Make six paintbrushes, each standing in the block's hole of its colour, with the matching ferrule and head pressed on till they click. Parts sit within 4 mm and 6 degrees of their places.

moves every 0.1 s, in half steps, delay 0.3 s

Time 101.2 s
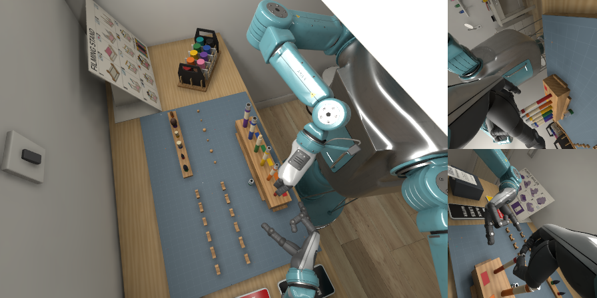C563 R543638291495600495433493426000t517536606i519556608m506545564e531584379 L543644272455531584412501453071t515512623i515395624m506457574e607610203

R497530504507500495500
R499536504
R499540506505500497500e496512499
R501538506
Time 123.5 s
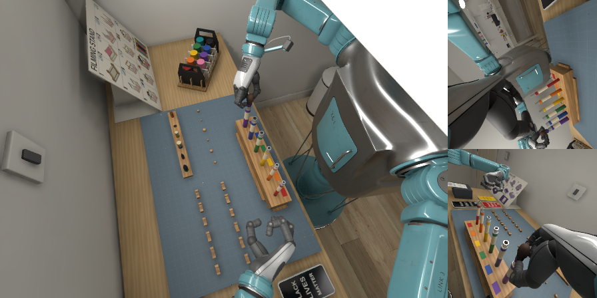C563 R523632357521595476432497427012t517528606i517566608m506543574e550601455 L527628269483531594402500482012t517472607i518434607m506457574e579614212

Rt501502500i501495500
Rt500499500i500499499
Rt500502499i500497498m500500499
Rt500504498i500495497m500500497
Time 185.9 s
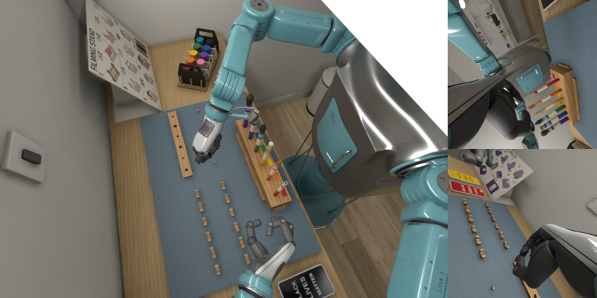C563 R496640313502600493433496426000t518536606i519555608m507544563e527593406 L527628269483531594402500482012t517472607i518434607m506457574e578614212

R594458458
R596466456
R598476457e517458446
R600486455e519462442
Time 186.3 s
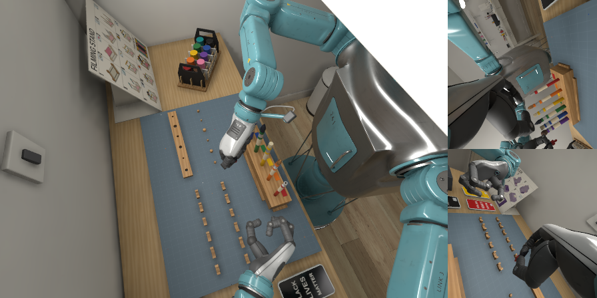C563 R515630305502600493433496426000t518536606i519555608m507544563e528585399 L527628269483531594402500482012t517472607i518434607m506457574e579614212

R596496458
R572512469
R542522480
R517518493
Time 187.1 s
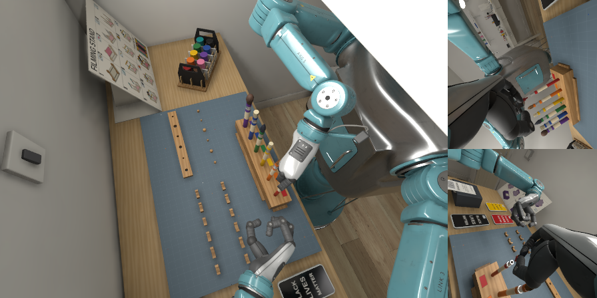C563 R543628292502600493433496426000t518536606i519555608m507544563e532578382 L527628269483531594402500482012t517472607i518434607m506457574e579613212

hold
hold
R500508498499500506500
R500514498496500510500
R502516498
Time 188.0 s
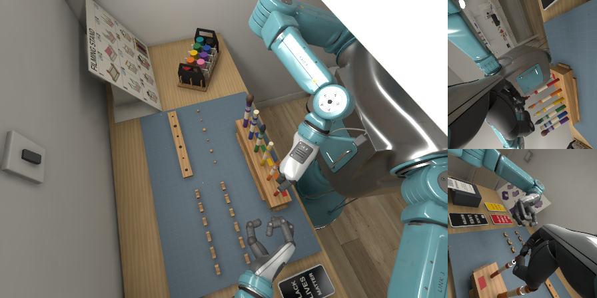C563 R543631291498600491433492426000t518536606i519555608m507544563e532579382 L527628269483531594402500482012t517472607i518434607m506457574e579613212

R500510502
hold
R500508500
hold
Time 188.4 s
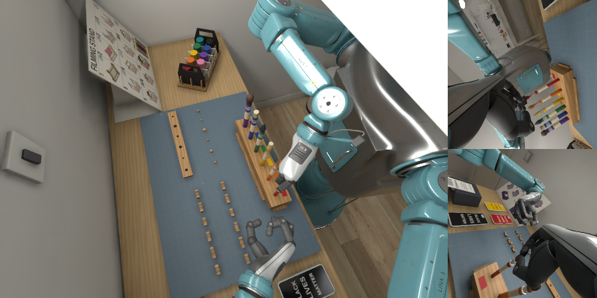C563 R543632291498600491433492426000t518536605i519555608m507544563e532580382 L527628269483531594402500482012t517472607i518434607m506457574e579613212

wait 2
R500508500502500500500
R500512500504500503500
R502518502
R502522502504500503500
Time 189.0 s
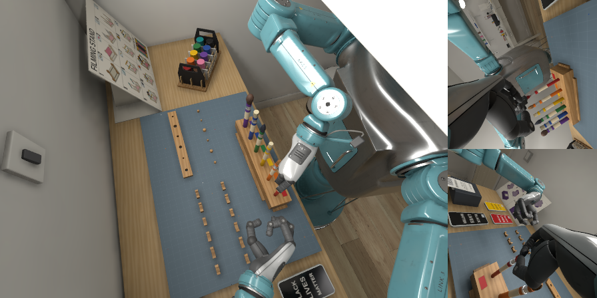C563 R543632291498600491433492426000t518536605i519555607m507544563e532580382 L527628269483531594402500482012t517472607i518434607m506457574e579613212

R499524504t501508497i502490494m500501500
R499530504
R499534504
R501534504t501509497i502491496
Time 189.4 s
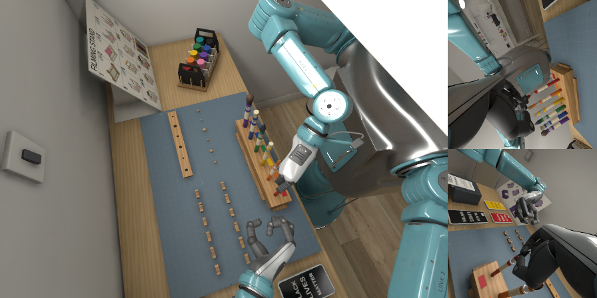C563 R543633292496600492433491426000t518536605i519555606m507545563e532580381 L527628269483531594402500482012t517472607i518434607m506457574e579613212

hold
R500532502
hold
hold
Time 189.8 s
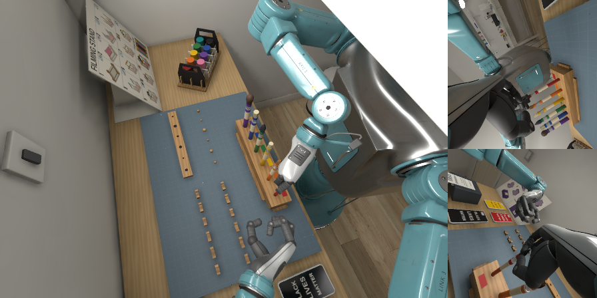C563 R543635292496600491433490426000t519536603i521556605m507545563e532581381 L527628269483531594402500482012t517472607i518434607m506457574e579613212

hold
R502520502
R502510500t500506499i500491498
R500500498t500502499i500497499e505490493
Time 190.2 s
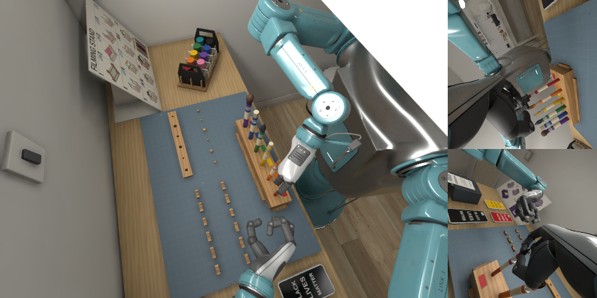C563 R543635292496600491433490426000t519537603i521557605m507545563e532581381 L527628269483531594402500482012t517472607i518434607m506457574e579614212

R500492498t500500499i500501499
R500488498t500499499i500502499
R500488498t500498500i500502500
R500486500t500497500i500502500
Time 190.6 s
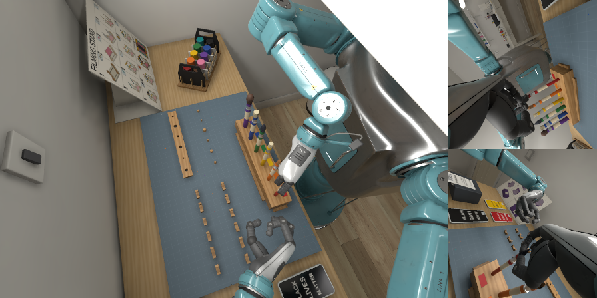C563 R543634292496600493433492426000t519536604i521557606m507545563e532579381 L527628269483531594402500482012t517472607i518434607m506457574e579614212

R500482500t500496501i500503500
R500470500t500497500i499503500m500499502
R500464500t499498501i498503501m500499505
R500466500t499498502i497503502m500498507
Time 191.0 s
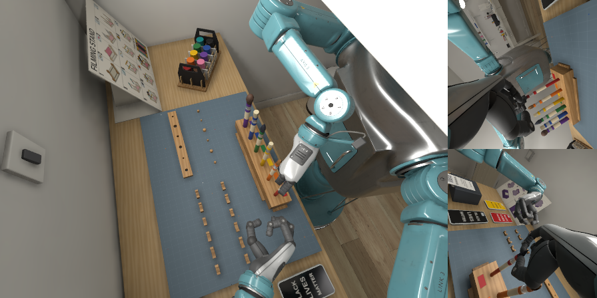C563 R543631291496600493433492426005t519533604i521560606m507545563e533578381 L527628269483531594402500482012t517472607i518434607m506457574e579613212

R500470502t499496502i498505502m500499507
R496464510502500500500t499491502i498510501m500500506
R495452521504500499500t499490501i498510500
R491436533507500495500
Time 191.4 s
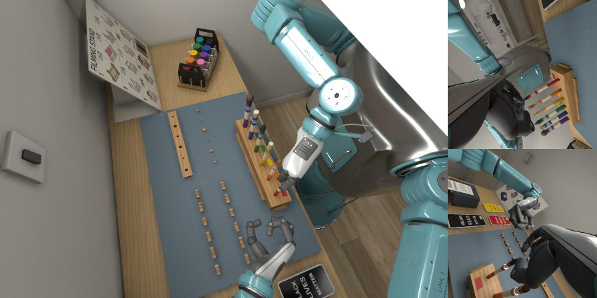C563 R543624292496600493433492426009t518529605i519564607m507543570e534575382 L527628269483531594402500482012t517472607i518434607m506457574e579613212

R490426537509500495500t499497500i499503500e513464532
R491434533509500495500
R494450523507500497500m499500501
R496474514
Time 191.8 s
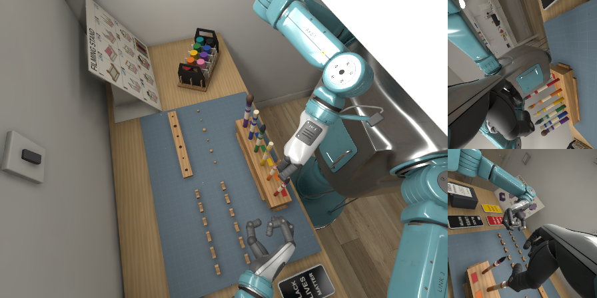C563 R541611298498600497433497426024t517520606i517574607m507544573e536570387 L527628269483531594402500482012t517472607i518434607m506457574e579614212

R497492504
hold
hold
hold
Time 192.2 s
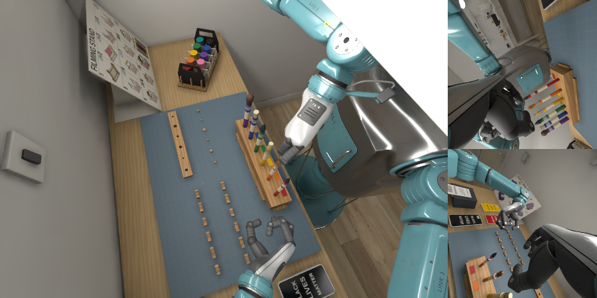C563 R541605301500600500433500426024t516520606i517574608m506544574e537567390 L527628269483531594402500482012t517472607i518434607m506457574e579614212

hold
hold
hold
hold
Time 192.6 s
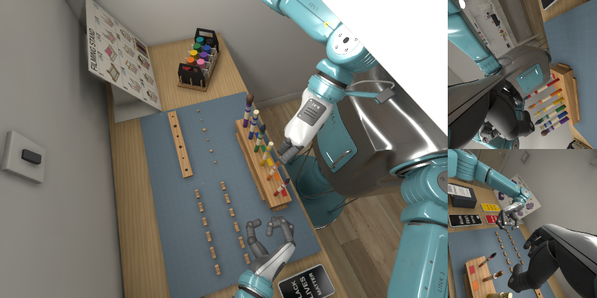C563 R541605301500600500433500426024t516520606i517574608m506544574e537567390 L527628269483531594402500482012t517472607i518434607m506457574e579614212

hold
hold
hold
hold
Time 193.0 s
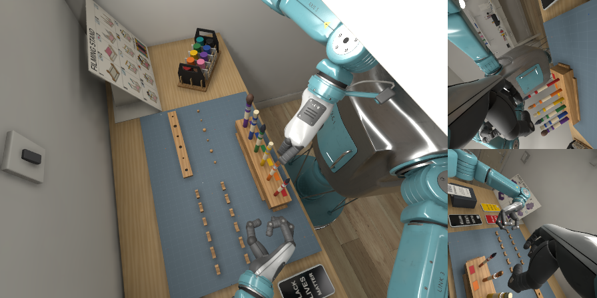C563 R541605301500600500433500426024t516520606i517574608m506544574e537567390 L527628269483531594402500482012t517472607i518434607m506457574e579614212

done
